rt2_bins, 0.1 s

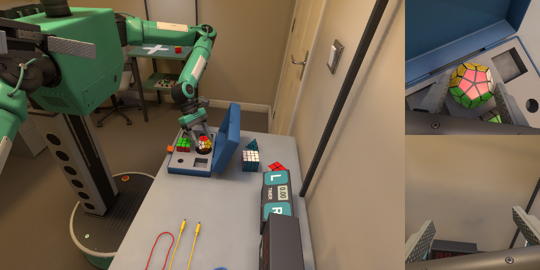R 439 -441 582, 100 -6 -7, -3 -93 36, 110. L 506 27 80, 45 -28 -85, -51 -86 2, 63. Base. Camera 680 -664 660, -19 77 -61, 97 23 -1

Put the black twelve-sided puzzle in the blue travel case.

0 128 128 128 128 128 128 0 128 128 127 128 128 128 118 128 128 128
